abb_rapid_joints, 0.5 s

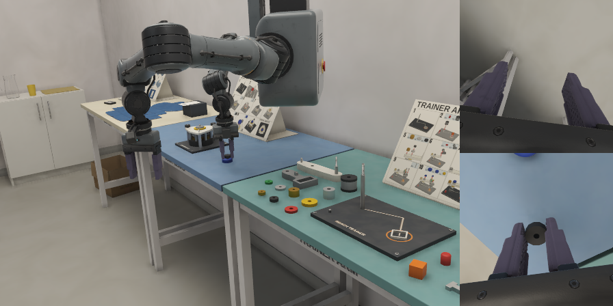R joints 90 41 -119 134 -69 -19 69, 285 -184 60, 0 0 -100, -94 -35 0, 25. L joints 120 65 -128 125 -75 4 56, 379 340 172, 0 0 -100, 100 -1 0, 67. Torso joints 473. Base. Camera -188 1470 601, 26 -92 -30, -97 -25 -7
T_ROB_R: MoveAbsJ [90.0,41.0,-118.6,134.0,-68.6,-19.4,69.0], vmax, fine, tool0;
T_ROB_R: g_MoveTo 24.7;
T_ROB_L: MoveAbsJ [120.3,65.3,-128.2,124.9,-74.6,4.3,55.6], vmax, fine, tool0;
T_ROB_L: g_MoveTo 67.2;
Set_torso [472.6];
Set_base [0.0,0.0,0.0];

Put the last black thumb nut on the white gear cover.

T_ROB_R: MoveAbsJ [100.9,54.4,-120.3,126.0,-69.0,-7.0,-0.1], vmax, fine, tool0;
T_ROB_R: g_MoveTo 0.0;
T_ROB_L: MoveAbsJ [120.0,65.1,-128.6,124.8,-74.0,3.8,55.6], vmax, fine, tool0;
Set_torso [476.3];
